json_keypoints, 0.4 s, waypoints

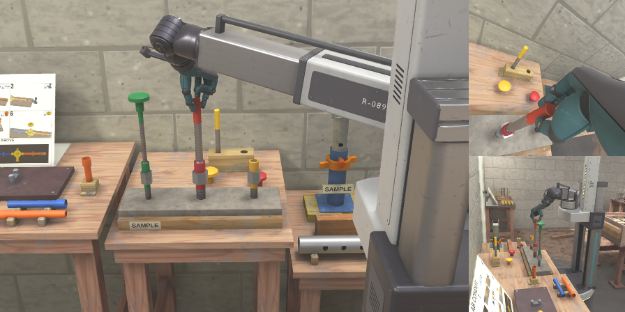R 494 551 1086, -1 0 -100, 84 -54 -1, 14, tips 15 32 122, 24 61 123, 6 62 122, -8 28 66, -17 30 57. Base. Camera -830 449 1566, 90 1 -43, 0 -100 -2
{"arm": {"points": [494.8, 550.8, 1206.1, 479.7, 560.6, 1086.2, 508.6, 542.0, 1085.9], "thumb": [14.5, 32.3, 121.8], "index": [23.6, 61.2, 122.6], "middle": [6.2, 61.9, 122.2], "ring": [-7.9, 28.3, 65.9], "little": [-16.8, 30.3, 57.3]}, "base": [0.0, 0.0, 0.000]}

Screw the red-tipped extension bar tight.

{"arm": {"points": [495.4, 551.6, 1206.9, 481.4, 561.8, 1086.9, 508.7, 540.2, 1086.9], "thumb": [14.6, 31.7, 120.9], "index": [24.1, 61.7, 122.6], "middle": [6.2, 62.8, 121.3], "ring": [-7.9, 28.3, 68.1], "little": [-16.4, 30.3, 58.0]}, "base": [0.0, -0.1, 0.000]}
